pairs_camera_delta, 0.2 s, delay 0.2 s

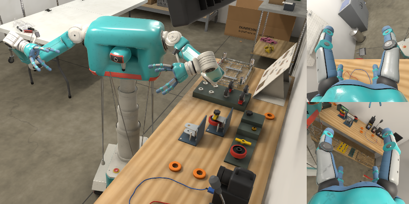R -521 -207 1460, 87 49 -9, -45 70 -55, 126, tips 0 -73 123, 72 0 123, 0 72 123, -72 0 123. L 19 -90 1219, -92 32 23, -3 -64 77, 126, tips 0 73 123, 73 0 123, 0 -73 123, -73 0 123. Base. Camera 1012, 3 -83 -56

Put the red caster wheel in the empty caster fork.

R: position x=+0 y=+0 z=+0 | L: position x=+13 y=+1 z=-1 rotation rx=+0.3 ry=+0.2 rz=-1.7 grip=-3 thumb thumb_x=+0 thumb_y=-7 thumb_z=+3 index index_x=-10 index_y=+0 index_z=+3 middle middle_x=+0 middle_y=+10 middle_z=+3 ring ring_x=+10 ring_y=+0 ring_z=+3 | base forward=+4 left=+0 turn_left=+0.3
